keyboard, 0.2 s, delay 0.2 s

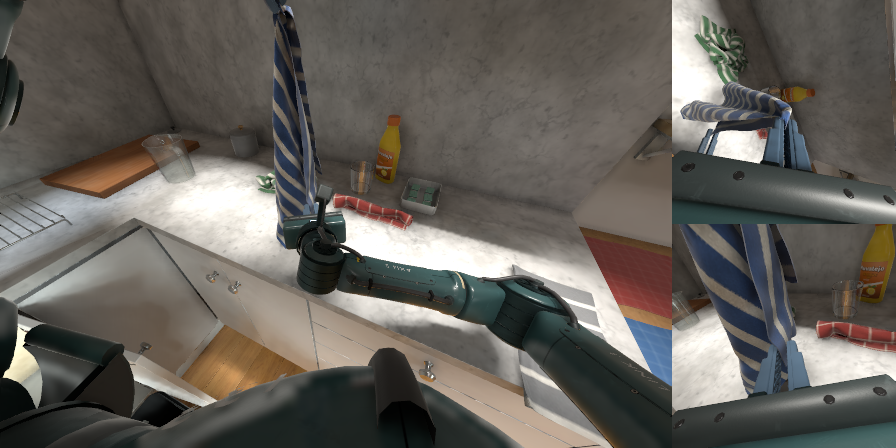R -55 315 397, -16 25 95, 99 0 16, 9. L -87 -27 444, 30 70 65, 76 -58 27, 4. Base. Head 12 42. Camera 1358, 0 67 74, 100 0 0

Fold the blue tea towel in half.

R> x9
